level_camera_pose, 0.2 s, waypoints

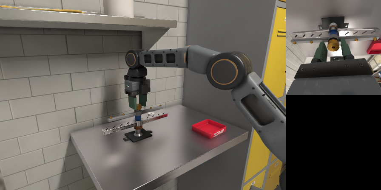R -23 252 709, 0 100 0, 76 0 65, 41. Base. Camera 400, 0 29 96, 100 1 0
R494563427500600500576500565041 B500500500

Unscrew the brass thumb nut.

R494564427499600500576500565041 B501500500
